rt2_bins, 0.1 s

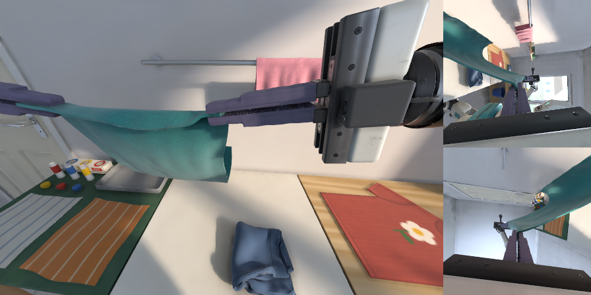R 346 32 1254, 16 97 -20, -8 -19 -98, 4. L 349 279 1256, 16 -97 -20, 7 -19 98, 4. Base. Head 6 32. Camera 160 9 1316, 85 9 -52, 10 -99 0

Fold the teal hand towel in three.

0 122 128 131 129 135 129 243 122 128 132 130 136 127 243 128 128 128 128 128
